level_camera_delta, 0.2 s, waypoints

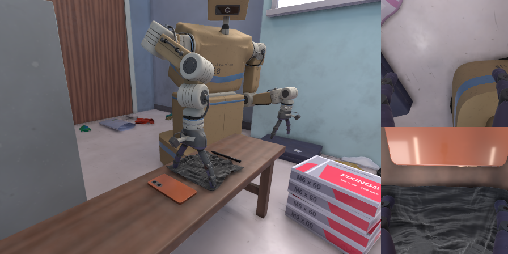R 9 314 539, 0 100 0, -72 0 69, 126, tips 0 -77 145, 0 78 146. L 519 374 1084, -3 100 5, -85 0 -53, 126, tips 0 75 146, 0 -74 147. Camera 646, 0 29 96, 100 -1 0

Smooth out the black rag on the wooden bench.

R495503496500499500500t500498500i500499500 L500500500500500500500
